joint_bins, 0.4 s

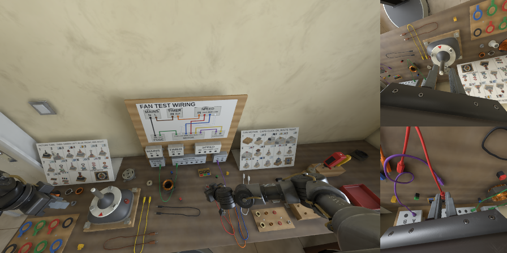R joints 42 35 -103 101 0 -55 83, 444 -145 72, 53 19 -83, -36 93 -2, 11. L joints 110 89 -114 138 -76 -7 110, 326 449 352, 17 -10 -98, 47 88 0, 28. Torso joints 921. Base. Camera 133 -6 864, 74 -6 -67, -7 -100 0

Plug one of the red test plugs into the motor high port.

129 92 147 91 134 109 130 0 128 128 128 128 127 128 128 64 127 128 128 128
